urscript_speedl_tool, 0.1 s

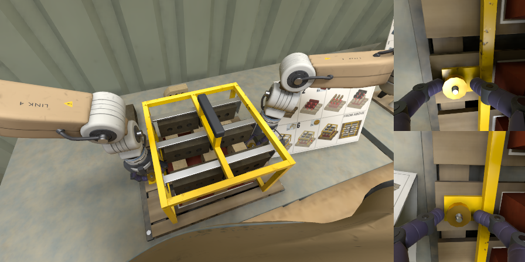R 209 538 334, -7 100 -2, -95 -8 -30, 35, tips 0 -27 146, 0 25 146. L -146 538 216, 8 100 3, 95 -8 31, 31, tips 0 21 144, 0 -26 146. Base. Camera 609, 0 80 60, 100 0 0

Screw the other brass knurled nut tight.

speedl(in_tool([-0.001, 0.007, -0.001, -0.07, -0.04, -2.28]), a=5) # right
rq_move(178) # right
set_thumb([0.000, 0.000, 0.000]) # right
set_index([0.000, 0.000, 0.000]) # right
speedl(in_tool([0.001, 0.007, 0.000, -0.07, 0.03, -2.21]), a=5) # left
rq_move(196) # left
set_thumb([0.000, 0.000, 0.000]) # left
set_index([0.000, 0.000, 0.000]) # left
set_base([0.000, 0.000, 0.00])
